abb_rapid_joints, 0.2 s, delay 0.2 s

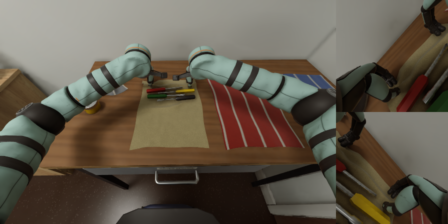R joints 85 43 -62 90 71 -93 93, 651 -94 131, 5 -3 -100, 100 0 5, 20, tips 13 25 103, 18 58 105, 4 57 105. L joints 78 35 -48 87 68 -101 88, 653 74 130, 2 0 -100, -100 0 -2, 9, tips 13 -31 103, 17 -51 104, 4 -54 104. Torso joints 147. Base. Head 0 39. Camera 209 0 525, 59 0 -81, 0 -100 0
T_ROB_R: MoveAbsJ [85.3,43.3,-62.2,90.4,70.8,-92.5,93.3], vmax, fine, tool0;
T_ROB_R: g_MoveTo 19.7;
T_ROB_R: Set_thumb [13.1,25.1,103.4];
T_ROB_R: Set_index [17.8,57.6,105.1];
T_ROB_R: Set_middle [3.5,57.2,105.4];
T_ROB_L: MoveAbsJ [78.4,34.9,-48.3,86.5,68.2,-100.8,88.4], vmax, fine, tool0;
T_ROB_L: g_MoveTo 9.3;
T_ROB_L: Set_thumb [13.3,-30.5,102.9];
T_ROB_L: Set_index [17.5,-50.6,104.0];
T_ROB_L: Set_middle [3.7,-54.3,104.2];
Set_torso [147.0];
Set_base [0.0,0.0,0.0];
Set_head [-0.1,39.0];

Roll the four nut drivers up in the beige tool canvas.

T_ROB_R: MoveAbsJ [84.9,43.2,-62.4,90.3,70.3,-92.2,93.3], vmax, fine, tool0;
T_ROB_R: g_MoveTo 9.9;
T_ROB_R: Set_thumb [13.2,31.7,102.5];
T_ROB_R: Set_index [17.5,52.0,104.0];
T_ROB_R: Set_middle [3.5,54.3,104.4];
T_ROB_L: MoveAbsJ [78.2,34.6,-48.5,86.0,68.0,-100.5,88.1], vmax, fine, tool0;
T_ROB_L: g_MoveTo 21.4;
T_ROB_L: Set_thumb [12.3,-21.6,104.1];
T_ROB_L: Set_index [17.5,-55.6,105.1];
T_ROB_L: Set_middle [3.7,-56.4,105.4];
Set_base [0.2,-0.1,0.0];
